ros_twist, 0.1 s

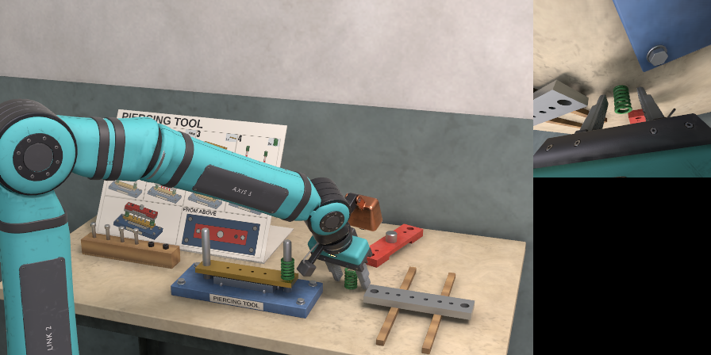R 585 -327 19, 49 -10 -86, 20 98 0, 52. Camera -814 -769 776, 86 38 -35, 40 -92 -1

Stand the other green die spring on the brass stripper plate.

twist: {linear: {x: 0.000, y: 0.000, z: 0.000}, angular: {x: 0.00, y: 0.00, z: 0.00}}
gripper: {position: 0.013}
